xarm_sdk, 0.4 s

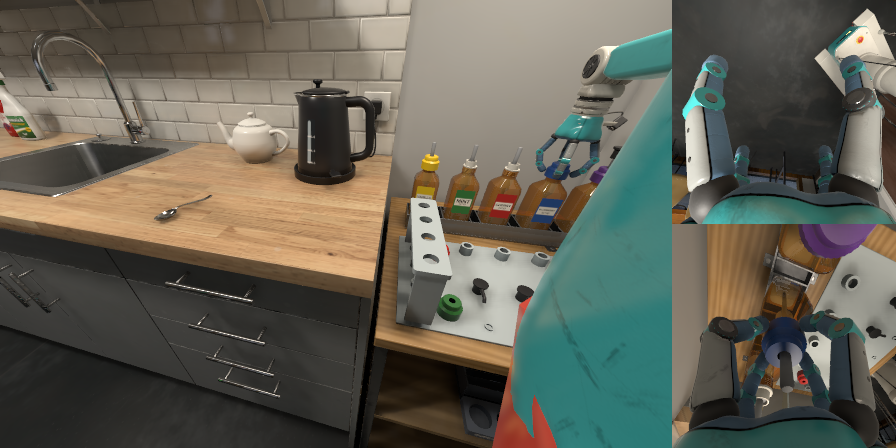R 123 -858 204, 0 0 -100, -6 100 0, 45, tips 0 -29 123, 30 0 123, 0 29 123, -29 0 123. L 507 315 291, 0 0 -100, 0 -100 0, 126, tips 0 73 123, 73 0 123, 0 -73 123, -73 0 123. Base. Head -47 33. Camera 136 -65 415, 57 -61 -54, -73 -68 0
right.set_servo_cartesian([123.4, -857.6, 204.2, -179.8, 0.0, -176.6])
right.set_gripper_position(304)
right.move_thumb(0.0, -29.1, 122.7)
right.move_index(29.6, 0.0, 122.7)
right.move_middle(0.0, 29.5, 122.8)
right.move_ring(-28.8, 0.0, 122.9)
left.set_servo_cartesian([506.7, 315.2, 290.5, 180.0, 0.1, 0.0])
left.set_gripper_position(850)
left.move_thumb(0.0, 72.7, 123.1)
left.move_index(72.8, 0.0, 123.1)
left.move_middle(0.0, -72.8, 123.1)
left.move_ring(-72.8, 0.0, 123.1)
base.move(0.0, 0.0, 0.0)
head.move(-47.1, 33.0)

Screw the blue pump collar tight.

right.set_servo_cartesian([123.3, -858.1, 204.1, -179.9, 0.1, -175.0])
right.set_gripper_position(176)
right.move_thumb(0.0, -24.0, 122.8)
right.move_index(23.4, 0.0, 121.8)
right.move_middle(0.0, 26.0, 122.0)
right.move_ring(-24.7, 0.0, 122.2)
base.move(0.0, -0.1, 0.0)
